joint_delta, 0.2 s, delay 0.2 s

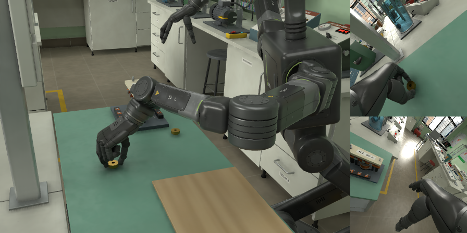R joints 13 124 23 126 105 -62 49, 415 -286 219, 0 0 -100, 100 0 0, 96, tips 15 -12 123, 21 106 124, 4 106 125, -13 107 122, -28 104 102. L joints 106 53 -99 102 57 -73 75, 592 280 17, 0 0 -100, -94 -33 0, 12, tips 15 -28 124, 16 -66 125, 7 -44 71, -10 -40 62, -21 -39 56. Torso joints 170. Base. Camera 436 1139 556, -1 -91 -42, -100 0 2

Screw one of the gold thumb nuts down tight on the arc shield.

R499500500500500500500500 L503499503500504496498488t501493499i501506499m500500496r500499496l500499497 B500500500
